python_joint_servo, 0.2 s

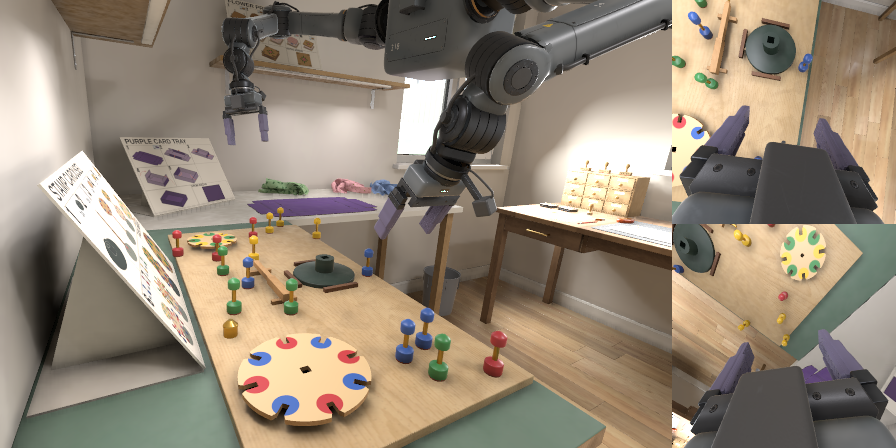R joints 99 51 -117 106 -64 9 97, 447 -256 295, -7 17 -98, 73 -67 -17, 94. L joints 15 74 -46 106 -55 7 18, 330 320 177, 0 -53 -85, -100 0 0, 94. Torso joints 692. Base. Camera 749 787 335, -49 -83 -25, -87 49 6
right.servo_j([1.732, 0.885, -2.047, 1.846, -1.110, 0.162, 1.696])
right.gripper.move(0.094)
left.servo_j([0.262, 1.287, -0.800, 1.847, -0.953, 0.130, 0.310])
left.gripper.move(0.094)
torso.move(0.692)
base.move(0.000, 0.000, 0.000)

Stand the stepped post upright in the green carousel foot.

right.servo_j([1.706, 0.890, -2.062, 1.824, -1.057, 0.184, 1.457])
